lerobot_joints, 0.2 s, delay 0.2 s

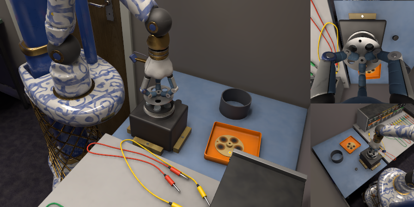R joints -36 8 -12 120 2 52 -57, 386 154 942, 0 0 -100, 16 99 0, 16, tips 0 -17 132, 15 7 132, -13 8 131. Torso joints 474. Base. Camera 921 -311 1516, -58 49 -65, 65 76 -1
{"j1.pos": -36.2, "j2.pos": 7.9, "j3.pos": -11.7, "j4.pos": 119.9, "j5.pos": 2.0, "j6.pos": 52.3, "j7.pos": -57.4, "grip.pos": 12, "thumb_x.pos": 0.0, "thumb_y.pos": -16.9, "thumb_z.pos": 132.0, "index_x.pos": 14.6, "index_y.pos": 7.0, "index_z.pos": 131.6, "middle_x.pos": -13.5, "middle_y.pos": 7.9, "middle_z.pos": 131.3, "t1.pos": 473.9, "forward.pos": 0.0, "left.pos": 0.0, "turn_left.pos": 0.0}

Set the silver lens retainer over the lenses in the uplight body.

{"j1.pos": -38.0, "j2.pos": 8.5, "j3.pos": -13.7, "j4.pos": 120.2, "j5.pos": 2.5, "j6.pos": 51.6, "j7.pos": -52.3, "grip.pos": 1, "thumb_x.pos": 0.0, "thumb_y.pos": -13.1, "thumb_z.pos": 129.8, "index_x.pos": 8.6, "index_y.pos": 5.0, "index_z.pos": 128.6, "middle_x.pos": -8.5, "middle_y.pos": 3.9, "middle_z.pos": 128.3, "t1.pos": 474.0, "forward.pos": 0.0, "left.pos": 0.1, "turn_left.pos": 0.0}
